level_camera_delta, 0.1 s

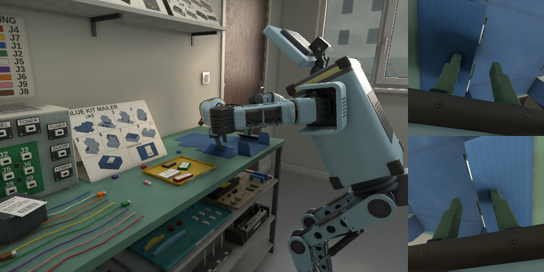R 260 392 1548, -25 91 -34, 54 42 73, 42. L 97 391 1323, 25 90 35, 53 -43 73, 42. Base. Camera 441, 0 26 97, 100 0 0

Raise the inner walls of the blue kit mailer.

R497520495500500500499 L504520506500500500500 B500500500
